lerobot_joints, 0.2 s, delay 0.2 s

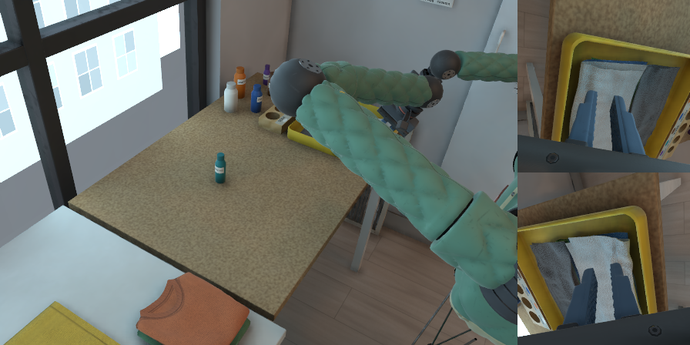R joints 93 103 -91 140 72 -68 -50, 515 -516 876, 49 0 -87, -87 0 -49, 16. L joints 107 -6 -100 113 75 -87 31, 513 -307 875, 49 0 -87, 87 0 49, 16. Torso joints 502. Base. Camera 225 941 1661, 38 -69 -62, -85 -52 6
{"right_j1.pos": 93.1, "right_j2.pos": 103.1, "right_j3.pos": -91.0, "right_j4.pos": 139.7, "right_j5.pos": 72.4, "right_j6.pos": -68.4, "right_j7.pos": -50.3, "right_grip.pos": 15, "left_j1.pos": 107.0, "left_j2.pos": -6.3, "left_j3.pos": -100.0, "left_j4.pos": 112.9, "left_j5.pos": 74.9, "left_j6.pos": -86.8, "left_j7.pos": 30.8, "left_grip.pos": 15, "t1.pos": 502.1, "forward.pos": 0.0, "left.pos": 0.0, "turn_left.pos": 0.0}

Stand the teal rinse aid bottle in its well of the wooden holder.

{"right_j1.pos": 94.1, "right_j2.pos": 98.9, "right_j3.pos": -85.7, "right_j4.pos": 136.1, "right_j5.pos": 83.9, "right_j6.pos": -81.6, "right_j7.pos": -52.5, "right_grip.pos": 15, "left_j1.pos": 105.4, "left_j2.pos": -4.0, "left_j3.pos": -94.7, "left_j4.pos": 110.0, "left_j5.pos": 84.9, "left_j6.pos": -86.9, "left_j7.pos": 24.7, "left_grip.pos": 15, "t1.pos": 502.2, "forward.pos": 0.0, "left.pos": 0.0, "turn_left.pos": 0.0}
